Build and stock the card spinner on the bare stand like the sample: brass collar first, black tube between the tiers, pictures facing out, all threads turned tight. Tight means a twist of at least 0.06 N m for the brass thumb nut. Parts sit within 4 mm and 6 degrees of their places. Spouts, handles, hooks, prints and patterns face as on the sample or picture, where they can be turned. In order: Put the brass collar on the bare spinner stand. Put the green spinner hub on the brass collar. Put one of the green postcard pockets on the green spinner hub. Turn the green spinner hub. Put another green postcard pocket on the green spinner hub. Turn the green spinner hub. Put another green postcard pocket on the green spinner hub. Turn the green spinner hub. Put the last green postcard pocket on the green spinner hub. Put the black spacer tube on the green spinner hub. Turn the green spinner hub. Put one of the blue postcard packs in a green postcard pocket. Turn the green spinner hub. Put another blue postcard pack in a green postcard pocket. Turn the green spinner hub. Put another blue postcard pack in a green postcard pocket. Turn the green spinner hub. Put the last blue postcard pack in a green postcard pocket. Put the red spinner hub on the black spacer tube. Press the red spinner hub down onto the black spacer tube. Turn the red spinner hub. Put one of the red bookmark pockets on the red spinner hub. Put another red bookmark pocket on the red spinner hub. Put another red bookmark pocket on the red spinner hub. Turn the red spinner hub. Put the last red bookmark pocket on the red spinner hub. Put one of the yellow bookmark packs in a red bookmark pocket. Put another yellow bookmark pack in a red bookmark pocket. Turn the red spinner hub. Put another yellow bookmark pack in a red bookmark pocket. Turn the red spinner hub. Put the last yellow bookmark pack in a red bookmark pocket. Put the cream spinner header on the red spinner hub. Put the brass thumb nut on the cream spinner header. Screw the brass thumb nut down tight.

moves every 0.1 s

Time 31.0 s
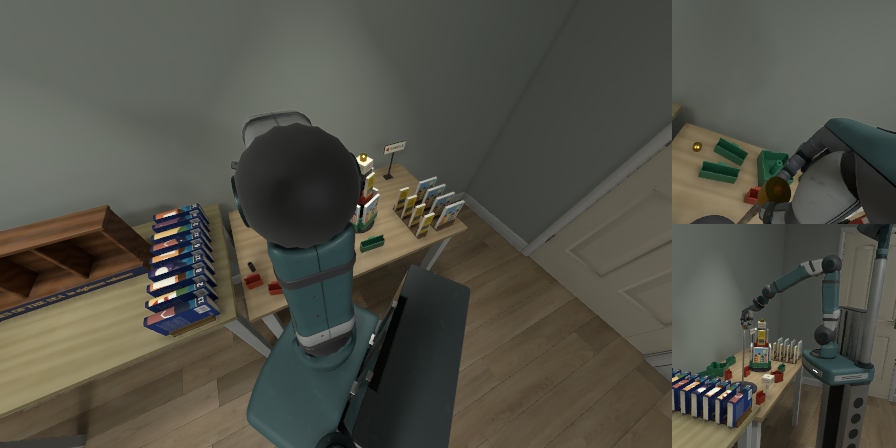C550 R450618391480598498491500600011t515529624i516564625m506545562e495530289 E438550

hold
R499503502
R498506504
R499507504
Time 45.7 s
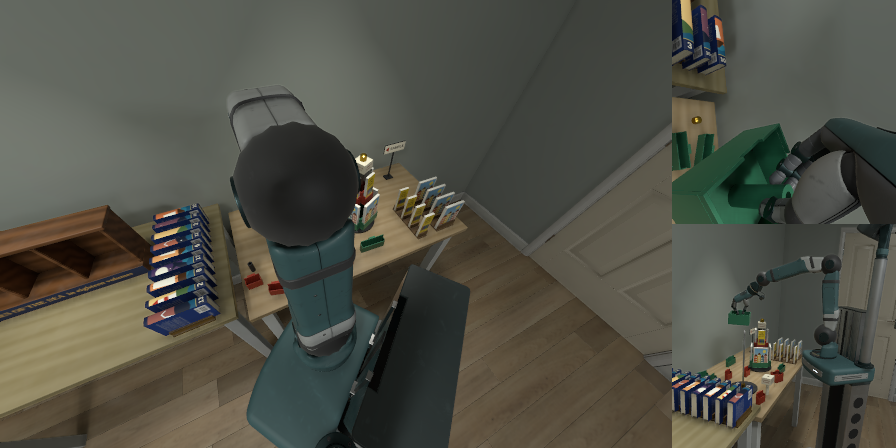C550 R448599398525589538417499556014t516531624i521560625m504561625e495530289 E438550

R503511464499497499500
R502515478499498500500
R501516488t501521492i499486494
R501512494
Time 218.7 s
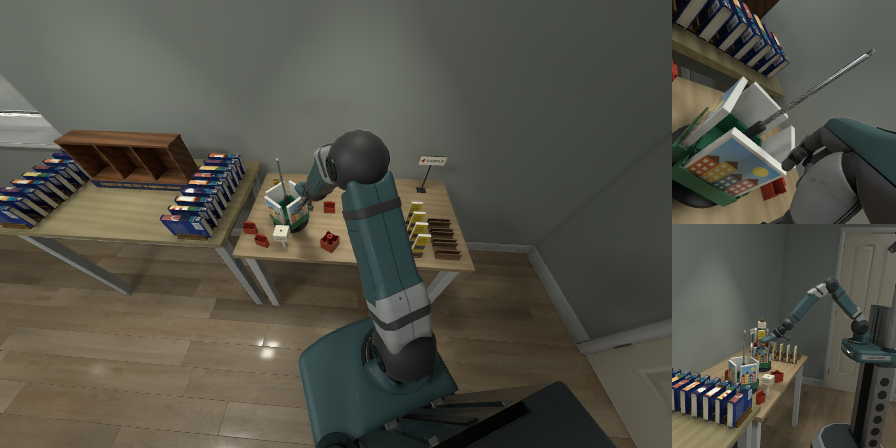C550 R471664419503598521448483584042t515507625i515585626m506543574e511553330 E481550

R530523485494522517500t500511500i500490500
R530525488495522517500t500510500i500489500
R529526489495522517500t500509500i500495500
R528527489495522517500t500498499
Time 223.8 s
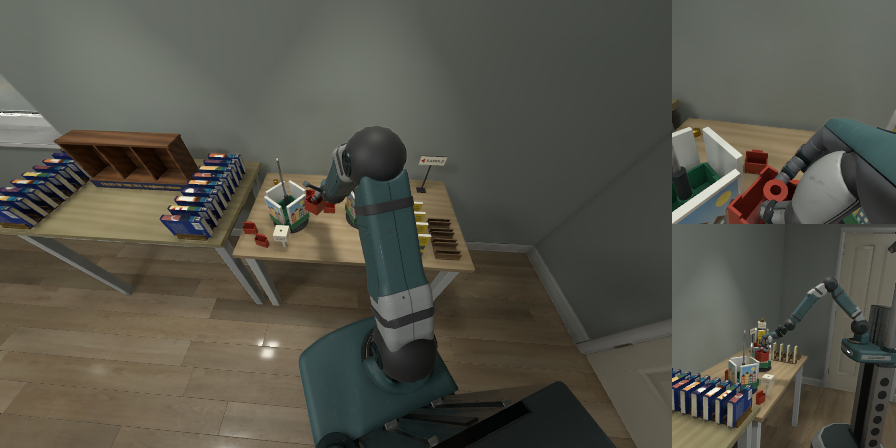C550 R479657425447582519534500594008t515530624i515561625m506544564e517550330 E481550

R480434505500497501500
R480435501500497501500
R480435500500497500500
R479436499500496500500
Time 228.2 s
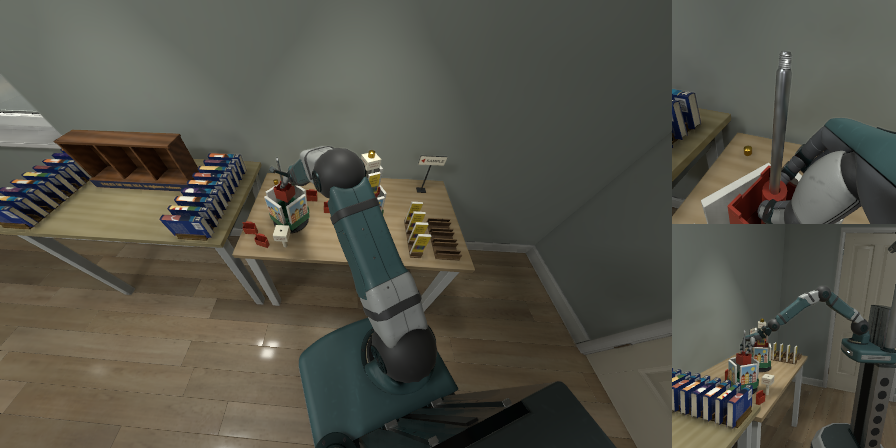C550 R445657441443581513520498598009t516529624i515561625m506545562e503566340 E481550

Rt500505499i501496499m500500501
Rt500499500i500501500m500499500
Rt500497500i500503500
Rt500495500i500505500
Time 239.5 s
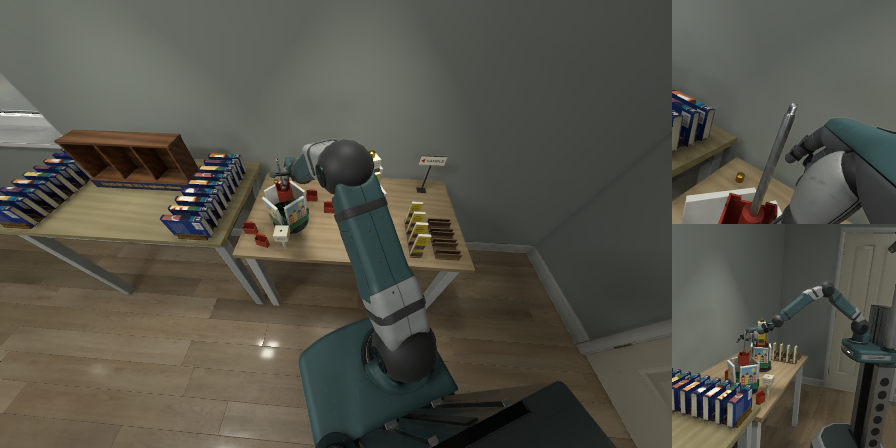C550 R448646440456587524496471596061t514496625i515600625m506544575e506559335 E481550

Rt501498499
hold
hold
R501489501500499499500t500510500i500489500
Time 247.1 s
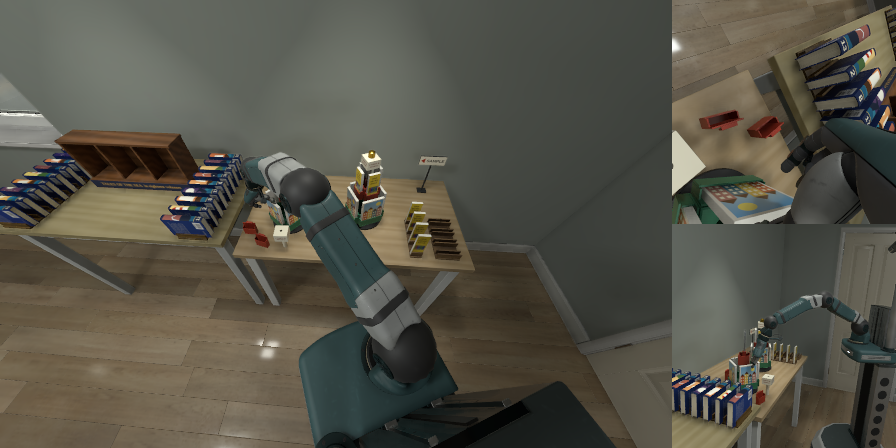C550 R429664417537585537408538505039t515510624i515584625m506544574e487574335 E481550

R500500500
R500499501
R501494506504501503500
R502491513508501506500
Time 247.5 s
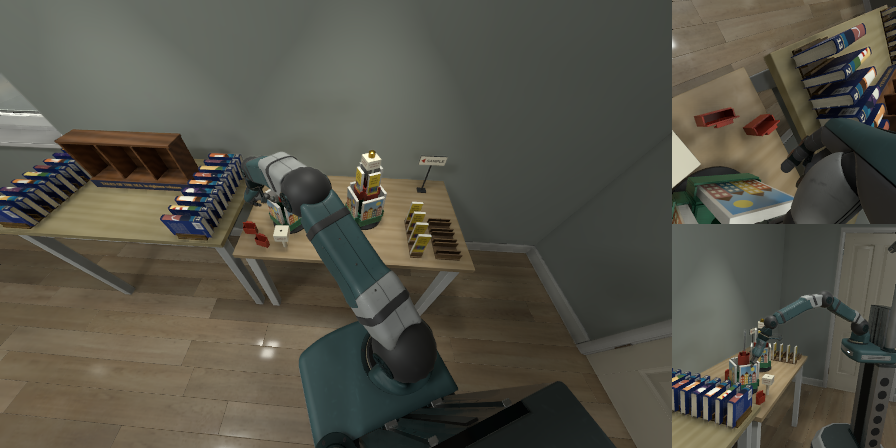C550 R429663418535585540407536506039t515510624i515584625m506544574e488573335 E481550

R504490519511502508500
R506494523511503508500
R508505521507503505500
R507514516503502502500
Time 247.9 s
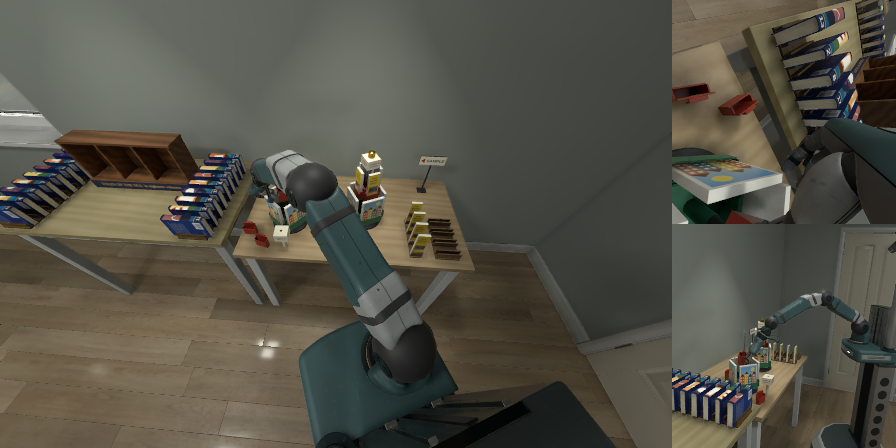C550 R431662427529583548404526514039t515510624i515584625m506544574e490572336 E481550

R502512512500503501500
R497504509499503502500
R494499506499504503500
R493498505499504503500
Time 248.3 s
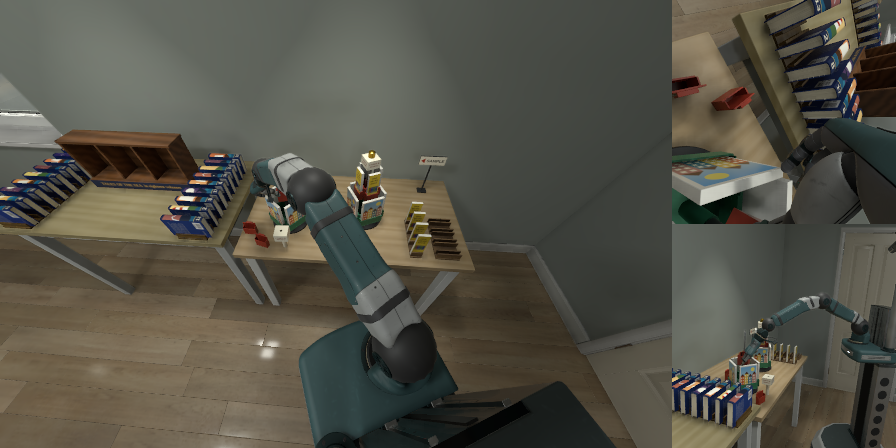C550 R430664431529584546404523518039t516510625i515584625m506544574e490576339 E481550

R492499505498504503500
R493499505498505503500
R494499506498505503500
R494499506498505503500
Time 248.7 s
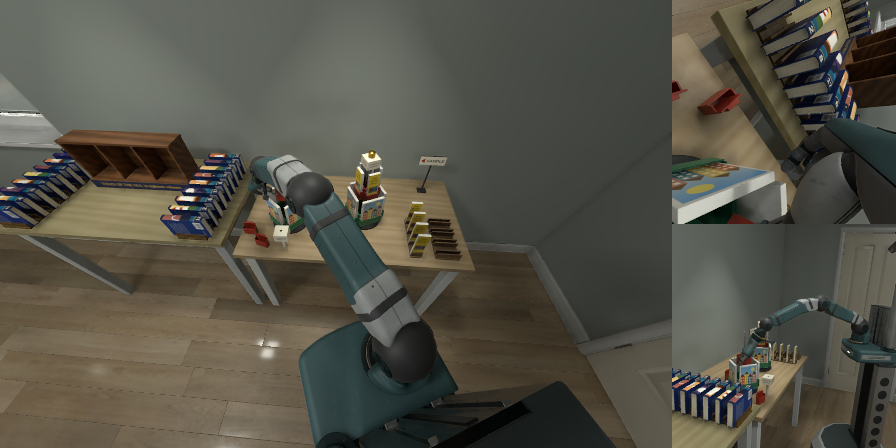C550 R427664433529587541405520524039t516510624i515584625m506544574e488580340 E481550

R495499507498504502500
R495499507498504502500
R496499507499504503500
R497500506499504503500
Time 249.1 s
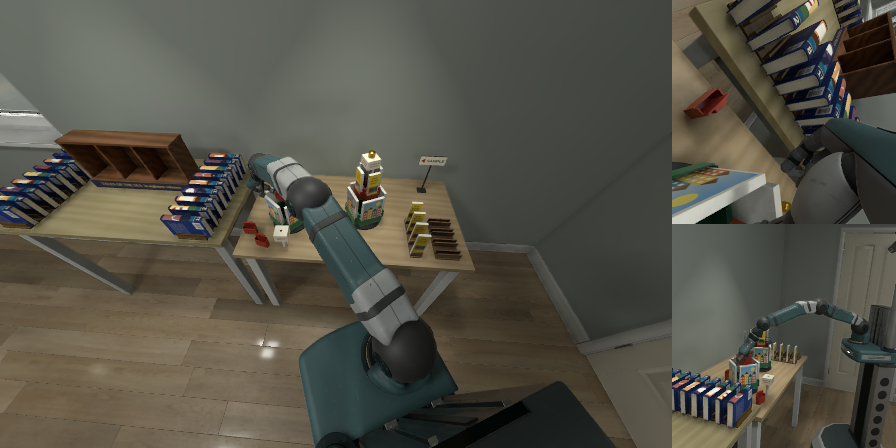C550 R425664435528588537406517530039t516510624i515584625m506544574e487585342 E481550

R497499506499504502500
R497498505499503502500
R495492499499501501500
R493483493
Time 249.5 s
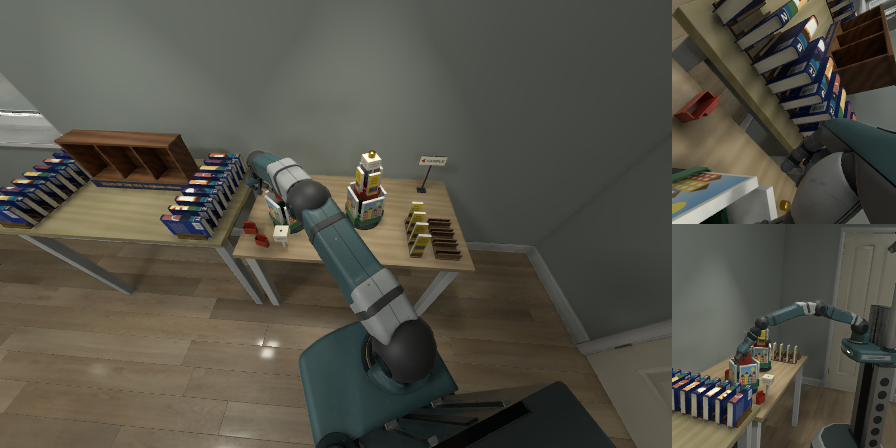C550 R423662436527590535407516532039t515510624i515584625m506544574e487587342 E481550

R493480491500499500500
R495484492500498500500
R498491496
hold
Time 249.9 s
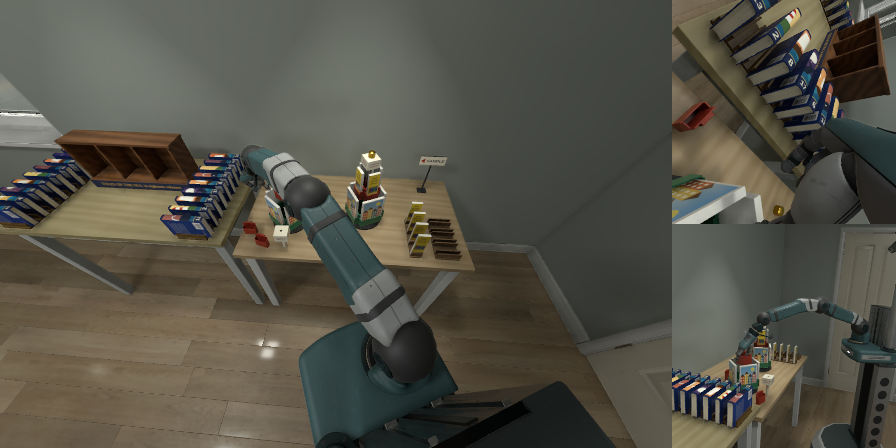C550 R421656433527590535406516531039t515510624i515584625m506544574e487583340 E481550

hold
hold
R496506493500500501500t500492500i500508500
R492513485501500503500
R489522475501500504500
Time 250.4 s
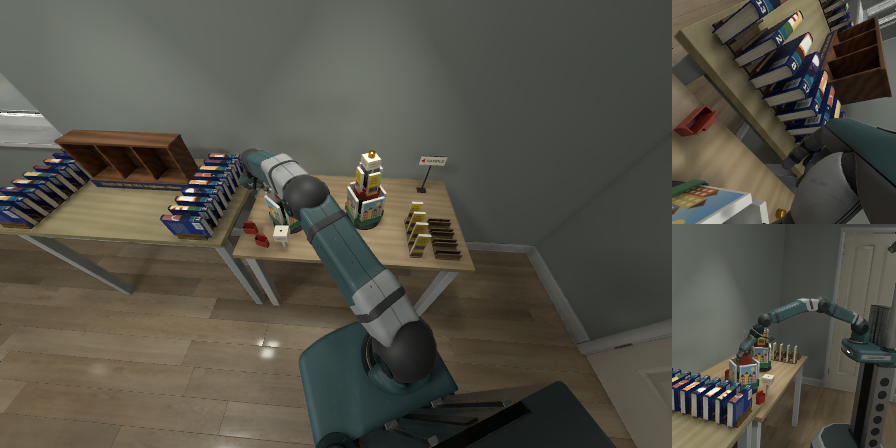C550 R420659430525590536406514531048t515504625i515590626m506544574e486581339 E481550

R488530467501500505500
R489537463500500505500
R491541461500501506500
R495544464500501506500
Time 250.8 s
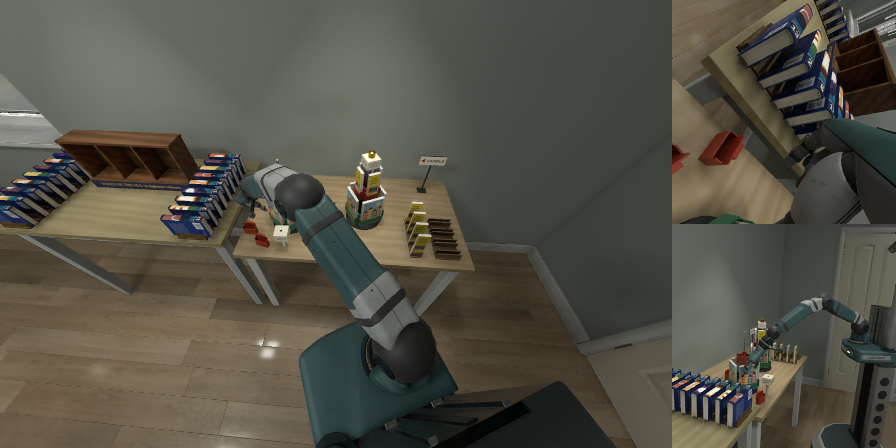C550 R415673416519591536405507532051t515502625i515592625m506544574e484577334 E481550

R498544466500500505500
R501539473500500504500
R502532478500501503500
R502523485
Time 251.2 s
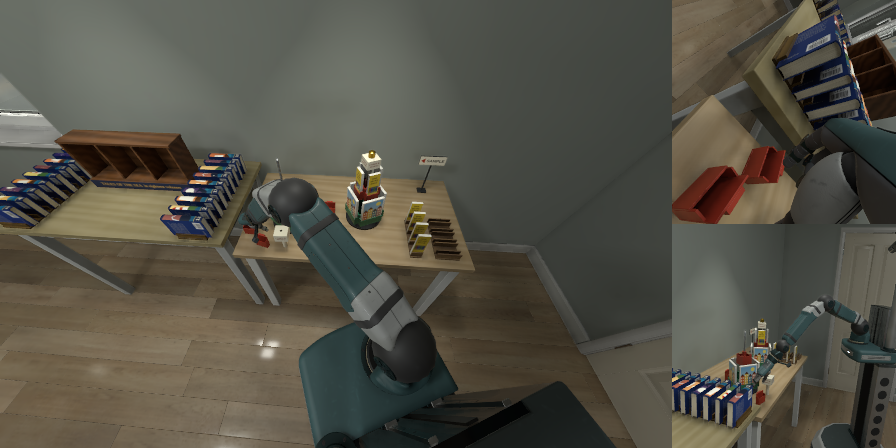C550 R415689405513592537405501533051t515502625i515592625m506544574e481579333 E481550

R502516490500500501500
R501508495
hold
hold
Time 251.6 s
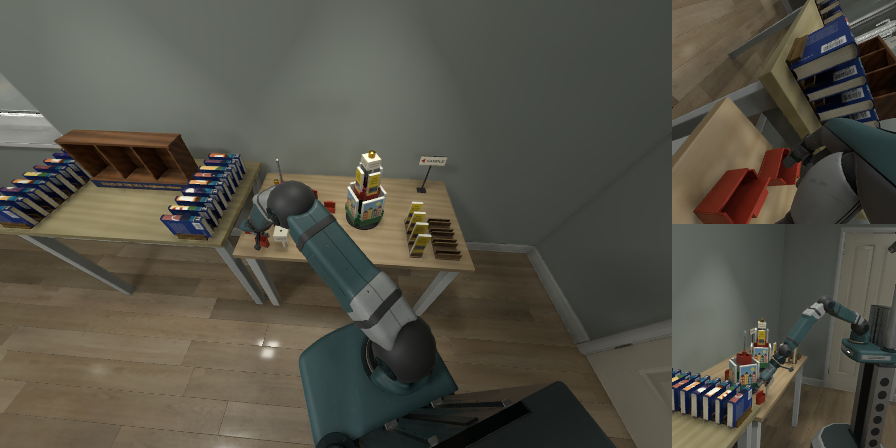C550 R416694402512592537405500532051t515502625i515592625m506544574e480580333 E481550

hold
R499508499
R499516497
R500522498
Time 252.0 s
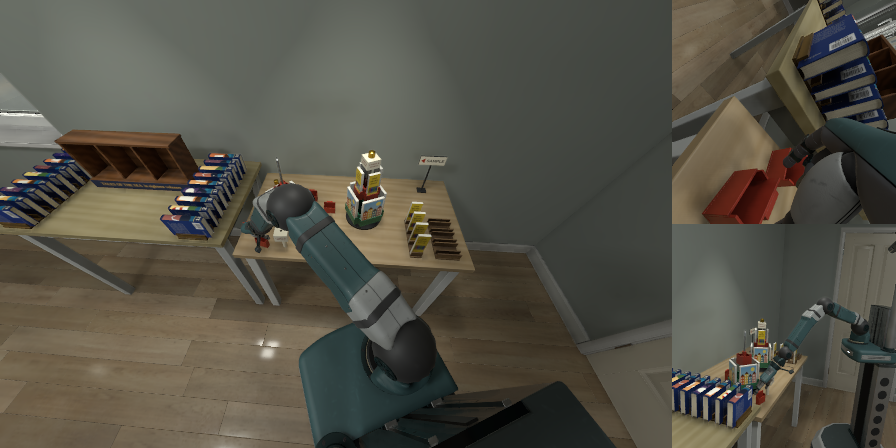C550 R416698401512592536405500532051t515502625i515592625m506544574e479582333 E481550

R500522499
R500520500
R500516500
R500509500
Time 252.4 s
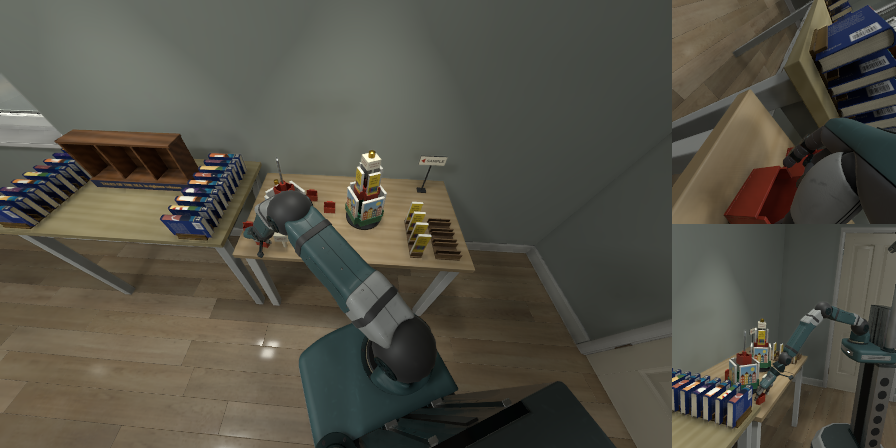C550 R416706401512592536405500532051t515502625i515592625m506544574e478588335 E481550

R500503500
hold
hold
Rt500504500i500495500
hold
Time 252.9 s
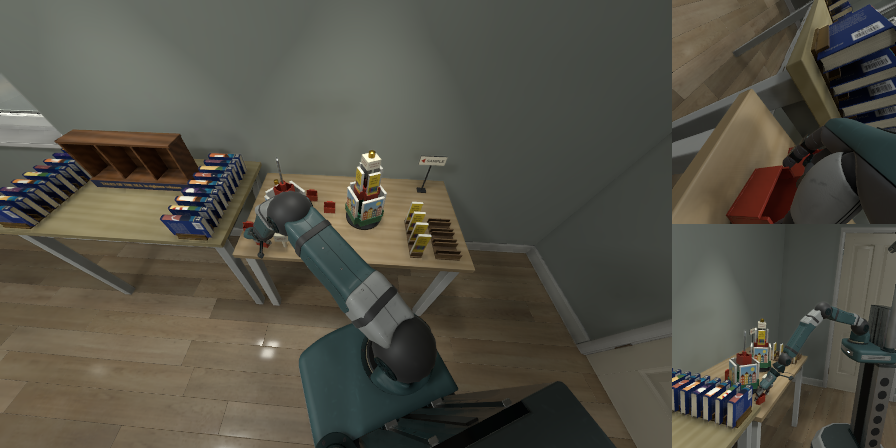C550 R416706401512592536405500532048t515504625i515589625m506544574e477589335 E481550

Rt500504500i500496500
Rt500504500i500495500
Rt500504500
Rt500504500i500495500
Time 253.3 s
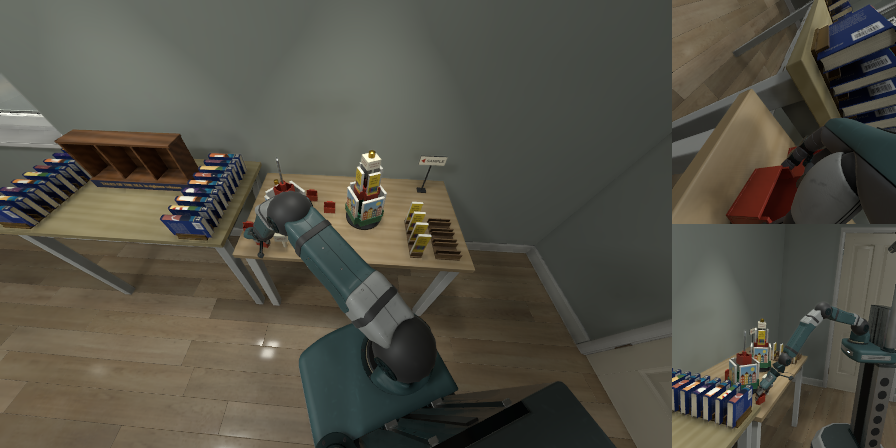C550 R416706401512592536405500532041t515508624i515583625m506544574e477589335 E481550

Rt500504500i500495500
Rt500504500i500495500
Rt499500500i500499500
Rt500505500i500495500m500500499
Rt501510499i501490499m500500497
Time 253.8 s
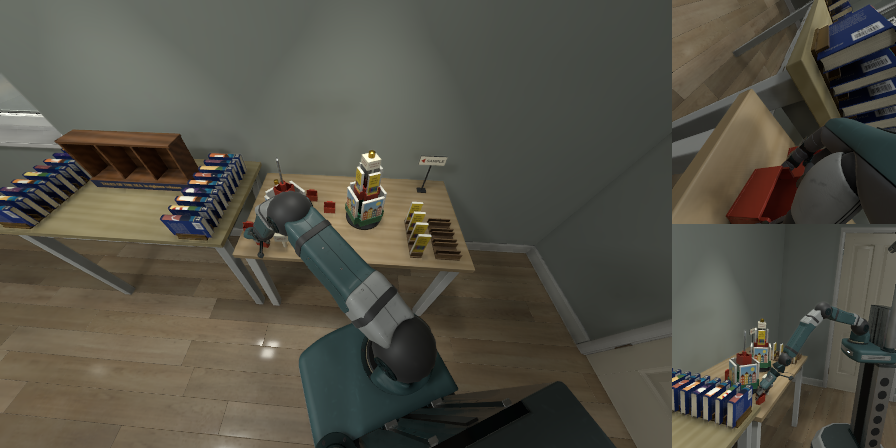C550 R416706401512592536405500532038t515509625i515581626m506544574e477589335 E481550

Rt501513499i501487498
R500499500m500500497
R500493500t501515499i501486498m500500497
R500484501m500500497
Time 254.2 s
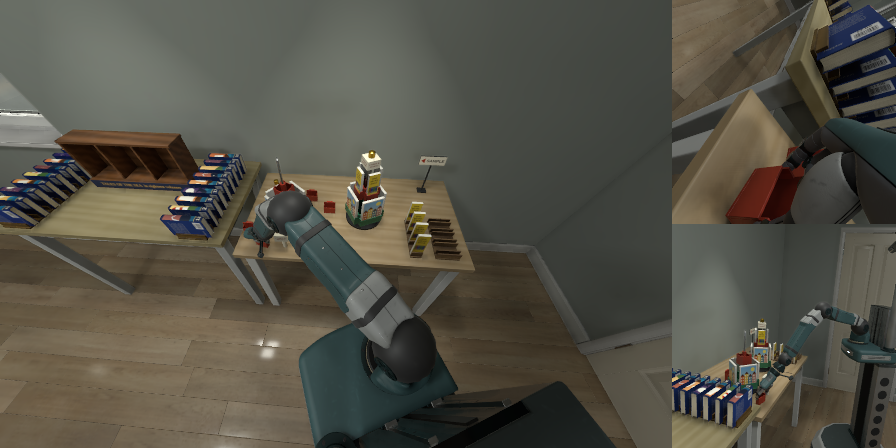C550 R416705401512592536405500532036t515510624i515579625m506544570e478588335 E481550

R502468506m500500497
R503454513500501500500
R506443518500503500500m500500497
R509437522500503500500
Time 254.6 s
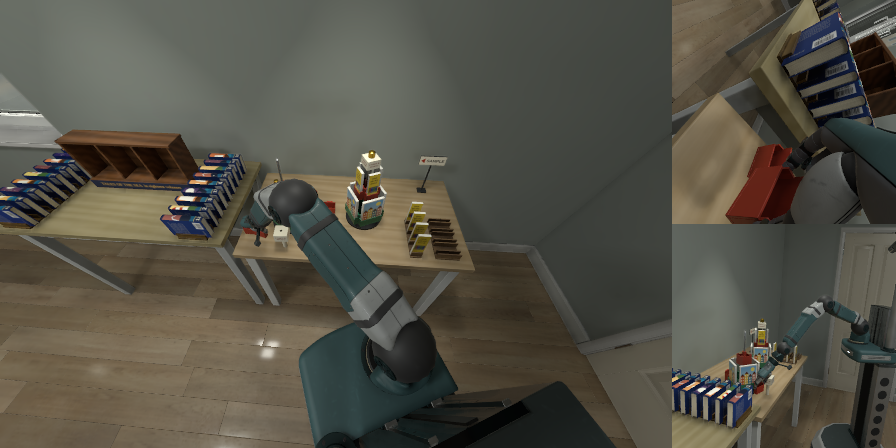C550 R417688406513592537406500534036t516511625i515579625m506544567e482577333 E481550

R512435522500504500500m500500497
R516436522499504500500
R522440524499505499500
R528449526500506500500m500501498
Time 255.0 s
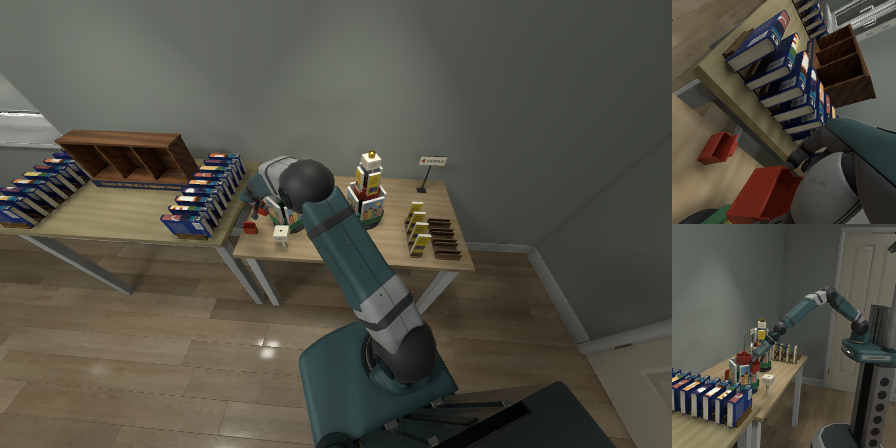C550 R423661415516592535408500540036t516511625i515579625m506544564e490565330 E481550

R531474530500507500500
R529499530500507500500
R522514524
R513514515500503500500
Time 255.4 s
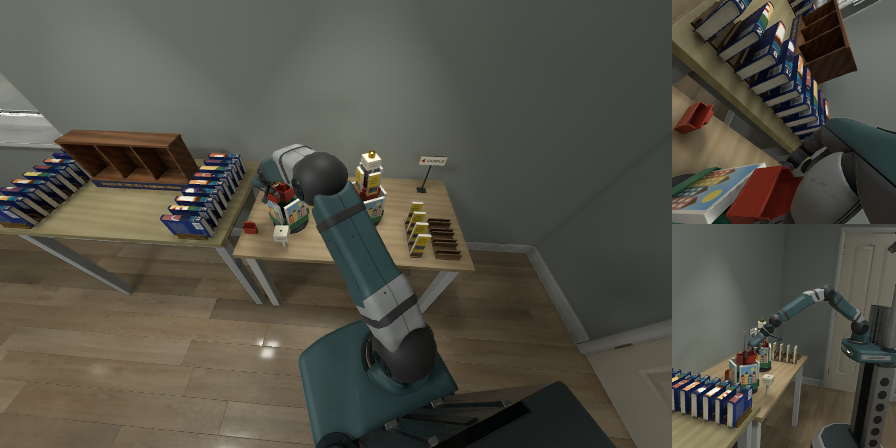C550 R434657426519592534412500548037t516511625i515579625m506545562e495565333 E481550

R507508506
R503503502
hold
hold
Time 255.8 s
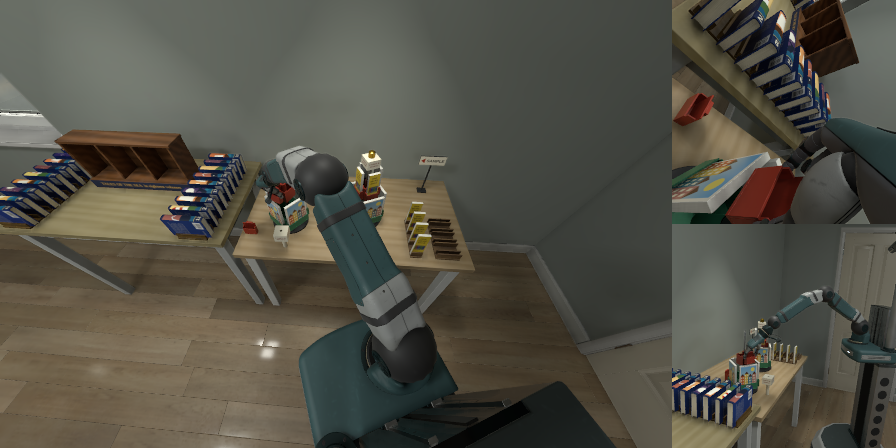C550 R436659428519592533413500549037t516511625i515579625m506545562e495566335 E481550

R502500503
R504501506
R505502507500501500500
R505502507
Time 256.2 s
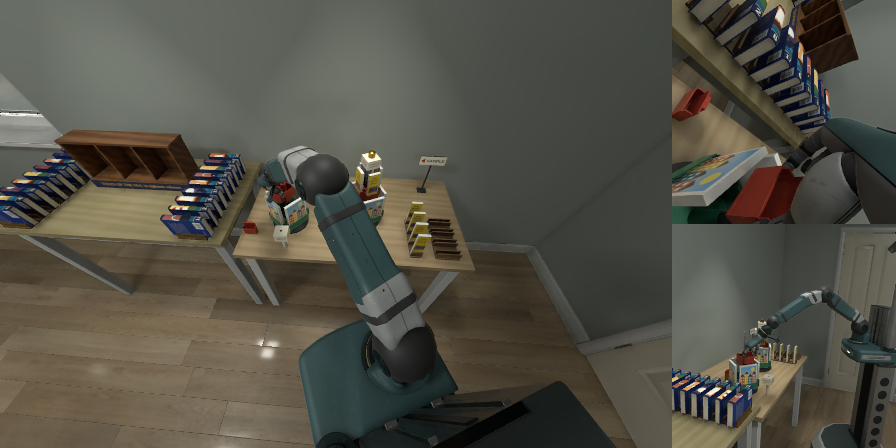C550 R437660430520592533413500550037t516511625i515579625m506545562e496567336 E481550

R503505504
R501508502500500500500
R501509501
R501509501
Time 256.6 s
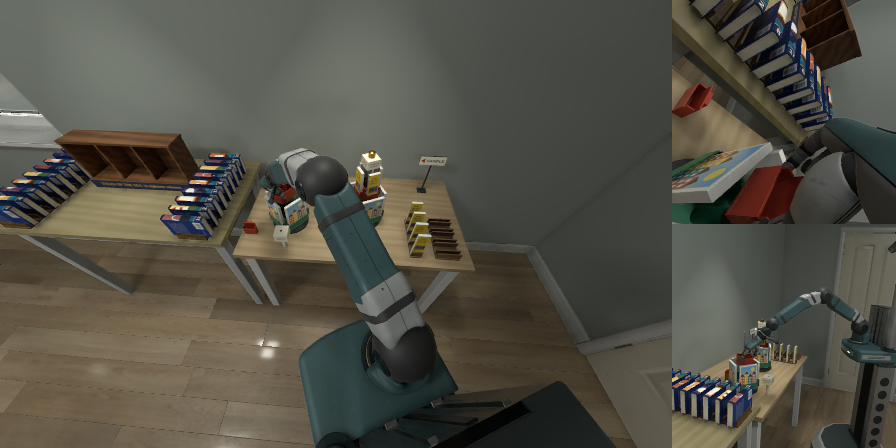C550 R438663431520592533413501550037t516511625i515579625m506545562e495569337 E481550

R501509500
R500509501
R500506501t499515499
hold
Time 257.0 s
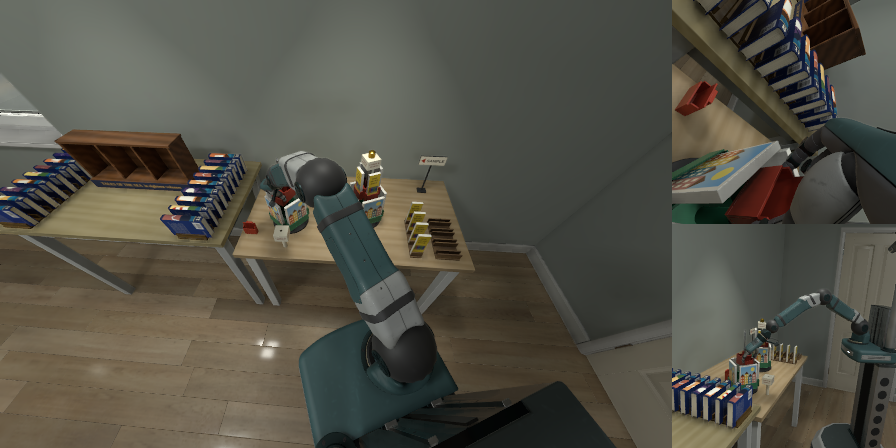C550 R438666431520592533413501550037t516511625i515579625m506545562e495570338 E481550

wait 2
Rt499511499i501490499
Rt499504500i500497500
Rt500499500i500501500
R500499500t500497500i500503500
Rt500495500i500505500
R500499499t499491500i500511500m500499505
R495496491500499500500t499495500i500508500m500498507
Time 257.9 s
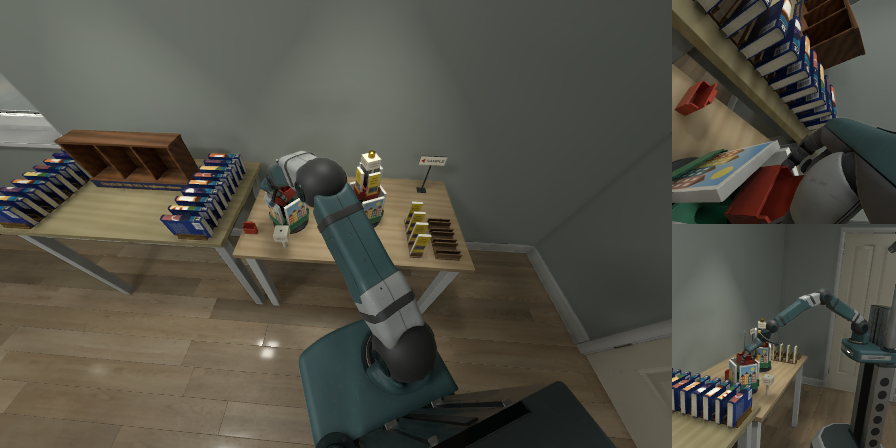C550 R438666431520592533413500550046t516505625i515587625m506545563e495570338 E481550

R490492483501497501500i500504500m500499508
R489487480505498505500t500501500m500500506
R492483483509500510500m500500505
R504481490512503512500
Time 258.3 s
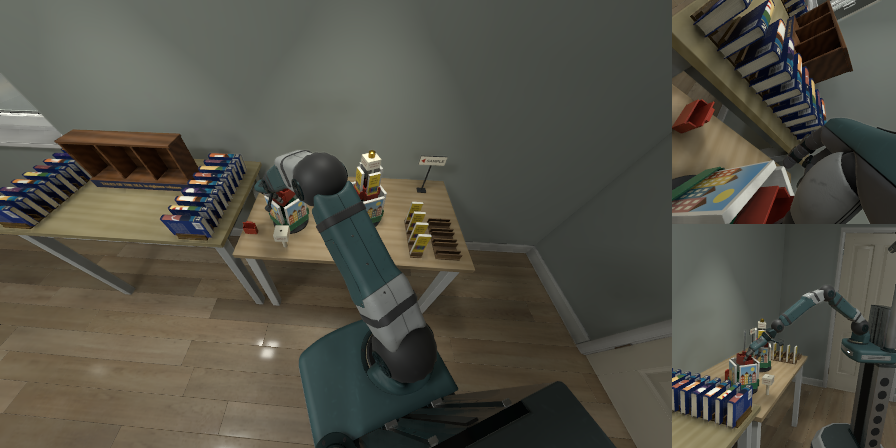C550 R434661424513591540413491548049t515503625i515591625m506543573e495563333 E481550

R514483499512505513500
R515497510509505510500
R509511518506504507500
R503519518503503503500
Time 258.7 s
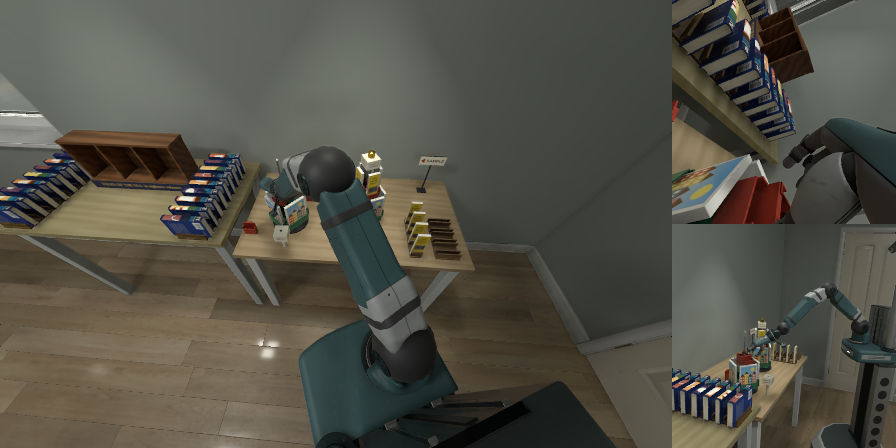C550 R438658427503586551419472551049t515503625i515591625m506543574e498561333 E481550

R501518514
R498510508499501502500
R493503505498502504500
R491499503497503505500
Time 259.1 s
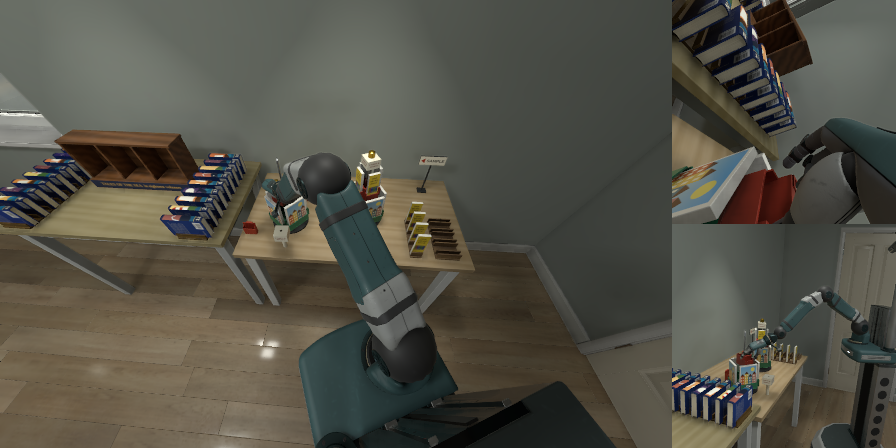C550 R436663431501586551422469554049t515503625i515591625m506543574e496567336 E481550

R492499501497503505500
R493499502497503505500
R492499503497503506500
R492499503496504506500
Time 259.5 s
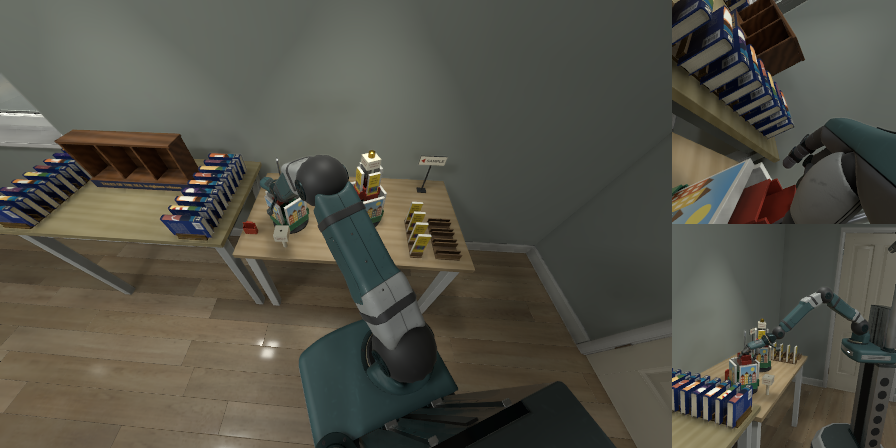C550 R433663432497588547427466559049t515503625i515591625m506543574e495568337 E481550

R493499504496504506500
R493499505497503505500
R493499505497503505500
R493499506497504506500
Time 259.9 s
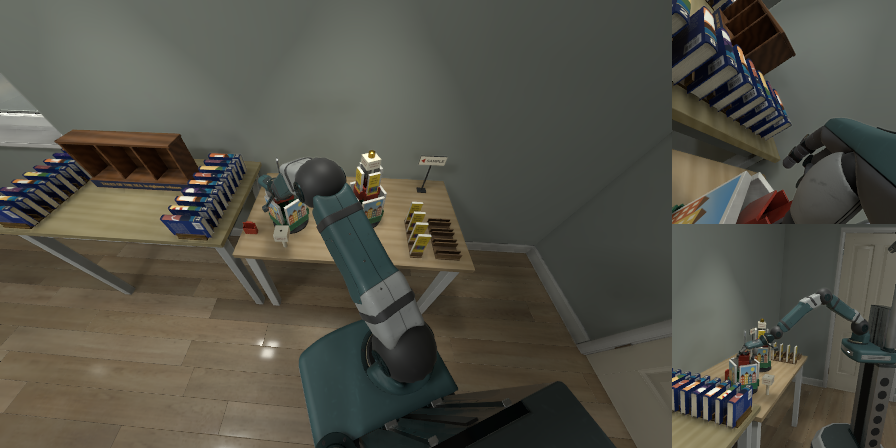C550 R430663434492590542432464564049t515503625i515591625m506543574e494570338 E481550

R494499507497504506500
R495500507497504505500
R495500508497504505500
R496499508496504505500
